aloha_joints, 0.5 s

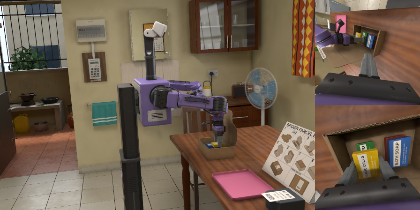R joints 81 16 75 89 -73 -86 102, 460 2 835, 0 0 -100, 2 100 0, 58. L joints 74 83 100 108 -27 -82 38, 447 270 1006, -1 -70 -71, 1 71 -70, 0. Torso joints 784. Base. Camera -240 -1903 1476, 16 97 -18, 98 -17 -6
[1.298, 1.444, 1.737, 1.881, -0.471, -1.436, 0.656, 0.00, 1.415, 0.278, 1.309, 1.551, -1.281, -1.507, 1.776, 0.61, 0.784, 0.000, 0.000, 0.000]

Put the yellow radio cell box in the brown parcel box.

[1.301, 1.444, 1.739, 1.882, -0.468, -1.440, 0.662, 0.00, 1.339, 0.251, 1.279, 1.479, -1.366, -1.431, 1.731, 0.59, 0.782, 0.000, 0.000, 0.000]
